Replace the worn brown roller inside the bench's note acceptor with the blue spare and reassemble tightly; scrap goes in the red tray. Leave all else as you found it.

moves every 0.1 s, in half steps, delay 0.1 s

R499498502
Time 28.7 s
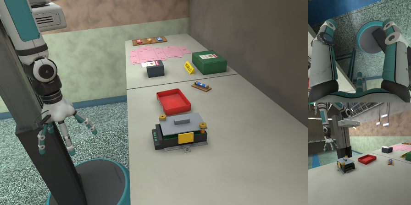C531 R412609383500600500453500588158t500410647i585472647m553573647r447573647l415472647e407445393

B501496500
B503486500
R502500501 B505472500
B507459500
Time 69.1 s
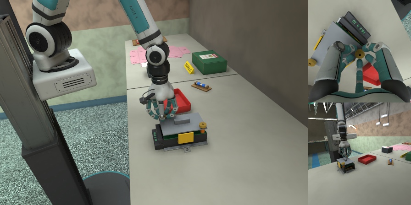C531 R496613412500600500513500599033t500476646i523493646m514520646r485520645l477493646e449461422

R498500499500602500500
R498500499500602500500
R498498499500602500500
R500498500500602500500
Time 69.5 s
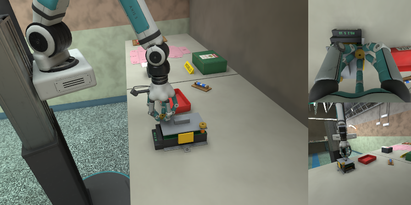C531 R496614412500600500584500554035t500475647i524492647m515520646r485521646l477492646e449461422

R500498500500602500500l499500500
R497498501500602500500
R497498501500602500500
R498498499500602500500
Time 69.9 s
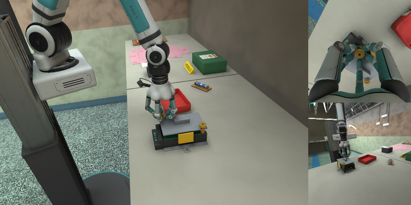C531 R496614412500600500600500490035t500475647i524492647m515520646r485521646l476492646e449461422

R498500499500602500500
R498500499500602500500
R498498499501604498500
R498498499501604498500
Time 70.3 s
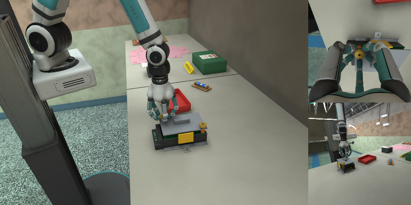C531 R496614412500600500557500418035t500475647i524492647m515520646r485521646l476492646e449461422

R498498499500602500500
R498498499500602500500
R498498499500602500500
R497498501500602500500
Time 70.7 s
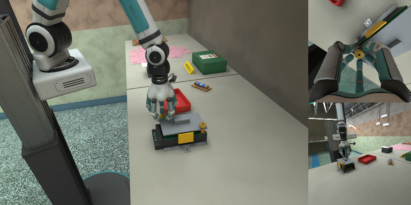C531 R496614412500600500493500400035t500475647i524492647m515520646r485521646l476492646e449461422

R497500501500602500500
R498500499500602500500
R498498499500602500500
R500498500500602500500
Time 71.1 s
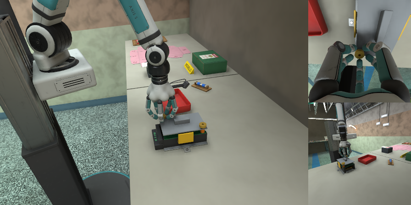C531 R496614412500600500426500433035t500475647i524492647m515520646r485521646l476492646e449461422

R498498499500602500500
R498498499500576500500
R498498499500534500500
R497500501500508500500
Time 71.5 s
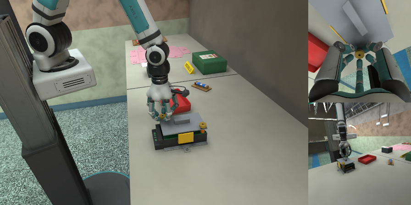C531 R496613412500600500401500489035t500475647i524492647m515520646r485521646l476492646e449461422

hold
R498498499t500501500
Rt500504500i496501500m498497500r502498500l503501500
Rt500505500i495501500m496494500r504495500l506502500
Rt500505500m497496500r506492500l509503500
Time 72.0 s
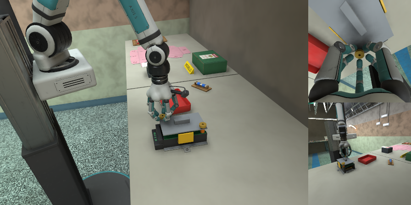C531 R495614412500600500400500490033t500476647i524492647m514520646r485520646l476492646e449461422

Rt500505500i495502500m497496500r503496500l504501500
Rt500503500i495502500m497496500r503496500l504501500
Rt500502499i497501499m499499499r501498499l501500499
Rt500505497i495502497m496494496r505493496l507502497
